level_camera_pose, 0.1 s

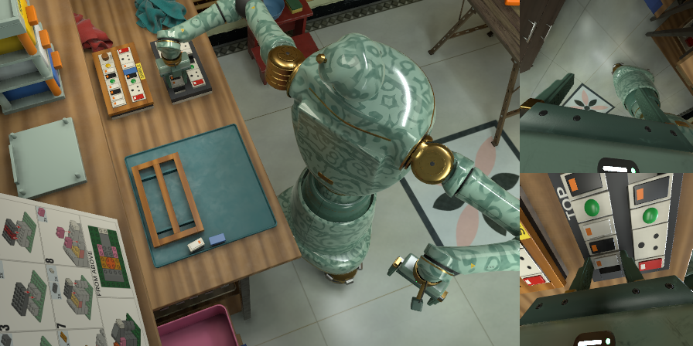R -291 1400 1102, -1 100 -1, 93 1 36, 48. L 404 1228 308, 0 100 0, -77 0 64, 110. Base. Camera 2214, 1 89 46, 100 -1 0
R427850525499600499593501536048 L601807327500600500423500564110 B500500500

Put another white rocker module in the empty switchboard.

R427854525499600499593501536037 L600807327500600500423500564110
